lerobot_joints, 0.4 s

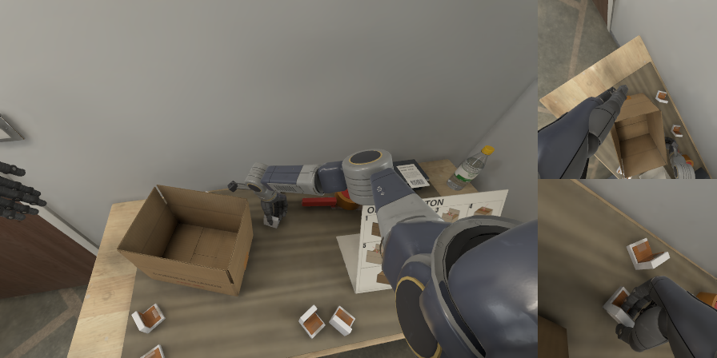R joints 21 63 -109 50 64 -67 73, 516 -187 52, -49 5 -87, 73 -53 -44, 15, tips 15 32 124, 21 63 126, 4 62 125, -12 57 122, -28 59 109. L joints 53 78 -52 64 91 -105 96, 551 291 451, 3 -92 -39, -17 -39 91, 29, tips 55 -104 75, 27 -145 95, 4 -150 106, -18 -145 97, -40 -122 85. Torso joints 746. Base. Head -20 50. Camera 107 -25 803, 60 -22 -77, -34 -94 0
{"right_j1.pos": 20.5, "right_j2.pos": 63.4, "right_j3.pos": -109.4, "right_j4.pos": 50.0, "right_j5.pos": 63.8, "right_j6.pos": -67.1, "right_j7.pos": 72.6, "right_grip.pos": 16, "right_thumb_x.pos": 15.3, "right_thumb_y.pos": 32.3, "right_thumb_z.pos": 124.0, "right_index_x.pos": 21.3, "right_index_y.pos": 63.2, "right_index_z.pos": 125.6, "right_middle_x.pos": 4.3, "right_middle_y.pos": 61.6, "right_middle_z.pos": 124.9, "right_ring_x.pos": -12.4, "right_ring_y.pos": 57.3, "right_ring_z.pos": 121.8, "right_little_x.pos": -27.7, "right_little_y.pos": 59.4, "right_little_z.pos": 108.9, "left_j1.pos": 53.1, "left_j2.pos": 77.8, "left_j3.pos": -52.3, "left_j4.pos": 64.0, "left_j5.pos": 91.3, "left_j6.pos": -105.5, "left_j7.pos": 96.1, "left_grip.pos": 30, "left_thumb_x.pos": 55.0, "left_thumb_y.pos": -103.5, "left_thumb_z.pos": 74.8, "left_index_x.pos": 26.7, "left_index_y.pos": -145.1, "left_index_z.pos": 95.3, "left_middle_x.pos": 4.3, "left_middle_y.pos": -149.9, "left_middle_z.pos": 106.5, "left_ring_x.pos": -17.7, "left_ring_y.pos": -145.1, "left_ring_z.pos": 97.2, "left_little_x.pos": -40.3, "left_little_y.pos": -122.4, "left_little_z.pos": 85.1, "t1.pos": 746.0, "forward.pos": 0.0, "left.pos": 0.0, "turn_left.pos": 0.0, "pan.pos": -20.0, "tilt.pos": 50.0}

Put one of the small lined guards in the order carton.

{"right_j1.pos": 23.4, "right_j2.pos": 69.4, "right_j3.pos": -109.1, "right_j4.pos": 58.3, "right_j5.pos": 66.3, "right_j6.pos": -72.3, "right_j7.pos": 74.4, "right_grip.pos": 0, "right_thumb_x.pos": 16.2, "right_thumb_y.pos": 39.8, "right_thumb_z.pos": 122.2, "right_index_x.pos": 20.3, "right_index_y.pos": 55.7, "right_index_z.pos": 124.1, "right_middle_x.pos": 4.4, "right_middle_y.pos": 59.1, "right_middle_z.pos": 124.5, "right_ring_x.pos": -12.4, "right_ring_y.pos": 56.0, "right_ring_z.pos": 121.8, "right_little_x.pos": -27.7, "right_little_y.pos": 58.1, "right_little_z.pos": 108.9, "left_j1.pos": 53.2, "left_j2.pos": 77.7, "left_j3.pos": -52.3, "left_j4.pos": 64.2, "left_j5.pos": 91.3, "left_j6.pos": -105.4, "left_j7.pos": 96.1, "left_grip.pos": 30, "left_thumb_x.pos": 55.1, "left_thumb_y.pos": -103.5, "left_thumb_z.pos": 74.9, "left_index_x.pos": 26.6, "left_index_y.pos": -145.4, "left_index_z.pos": 94.8, "left_middle_x.pos": 4.3, "left_middle_y.pos": -153.1, "left_middle_z.pos": 102.2, "left_ring_x.pos": -17.6, "left_ring_y.pos": -145.2, "left_ring_z.pos": 97.1, "left_little_x.pos": -40.4, "left_little_y.pos": -122.4, "left_little_z.pos": 85.1, "t1.pos": 746.8, "forward.pos": 0.0, "left.pos": 0.1, "turn_left.pos": 0.0, "pan.pos": -20.2, "tilt.pos": 50.0}
